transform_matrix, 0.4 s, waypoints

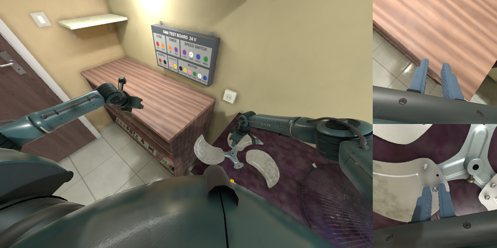R 550 -179 772, 0 0 -100, -82 58 0, 13. L 552 362 961, 61 0 -79, 1 -100 0, 23. Base. Head 11 49. Camera 106 16 1395, 65 13 -75, 20 -98 0
right matrix: -0.576 -0.818 0.000 0.550 -0.818 0.576 0.002 -0.179 -0.002 0.001 -1.000 0.772; gripper: 0.013
left matrix: 0.794 0.007 0.608 0.552 0.007 -1.000 0.002 0.362 0.608 0.003 -0.794 0.961; gripper: 0.023
base: 0.000 0.000 0.000
head: 0.200 0.850

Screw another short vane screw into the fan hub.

right matrix: -0.576 -0.818 0.000 0.548 -0.818 0.576 0.002 -0.178 -0.002 0.001 -1.000 0.802; gripper: 0.023
left matrix: 0.795 0.006 0.607 0.551 0.010 -1.000 -0.004 0.361 0.607 0.009 -0.795 0.960
head: 0.201 0.847
